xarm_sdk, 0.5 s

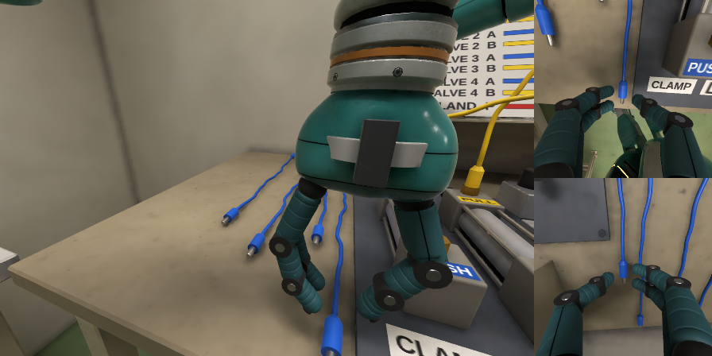R 585 -459 53, 7 -2 -100, 70 71 4, 24, tips 0 -21 146, 12 20 147, -12 20 146. L 278 -147 54, -2 6 -100, -71 -70 -3, 24, tips 0 21 145, 12 -20 147, -12 -20 147. Base. Head -25 20. Camera 186 -39 196, 85 -40 -34, -42 -91 0
right.set_servo_cartesian([584.8, -459.4, 52.9, 177.8, 3.6, 135.3])
right.set_gripper_position(162)
right.move_thumb(0.0, -21.0, 145.5)
right.move_index(11.5, 20.2, 146.9)
right.move_middle(-11.5, 20.0, 146.3)
left.set_servo_cartesian([277.7, -146.5, 53.7, -178.5, 3.4, -45.2])
left.set_gripper_position(165)
left.move_thumb(0.0, 21.3, 145.3)
left.move_index(11.5, -20.3, 146.7)
left.move_middle(-11.5, -20.2, 146.6)
base.move(0.0, 0.0, 0.0)
head.move(-24.9, 19.9)

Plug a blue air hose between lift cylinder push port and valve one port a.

right.set_servo_cartesian([587.6, -458.2, 27.0, 177.8, 3.6, 134.8])
right.move_thumb(0.0, -20.9, 145.5)
right.move_index(11.5, 20.1, 146.9)
right.move_middle(-11.5, 19.9, 146.4)
left.set_servo_cartesian([280.5, -145.6, 36.1, -187.7, 3.5, -45.8])
left.move_index(11.5, -20.4, 146.4)
left.move_middle(-11.5, -20.1, 146.6)
